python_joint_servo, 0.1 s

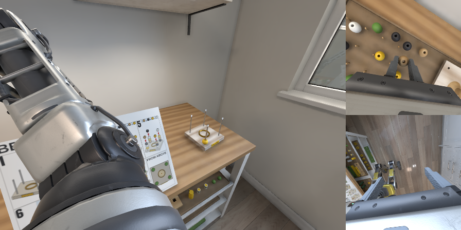R joints 6 138 21 91 -38 109 -163, 305 -351 446, 0 0 -100, 0 -100 0, 110. L joints 34 132 -109 91 -67 21 61, -50 730 65, -12 39 -91, 96 29 0, 27. Torso joints 367. Base. Head 62 30. Camera 83 80 466, 41 77 -50, 88 -47 0
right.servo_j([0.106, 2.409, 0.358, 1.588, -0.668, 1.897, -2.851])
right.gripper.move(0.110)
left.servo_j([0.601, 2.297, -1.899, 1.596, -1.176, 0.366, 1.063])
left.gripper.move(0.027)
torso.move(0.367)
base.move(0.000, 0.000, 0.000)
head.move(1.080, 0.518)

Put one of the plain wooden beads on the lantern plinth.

right.servo_j([0.103, 2.411, 0.359, 1.585, -0.667, 1.898, -2.851])
left.servo_j([0.572, 2.377, -1.771, 1.641, -1.171, 0.478, 1.038])
left.gripper.move(0.012)
head.move(1.078, 0.519)
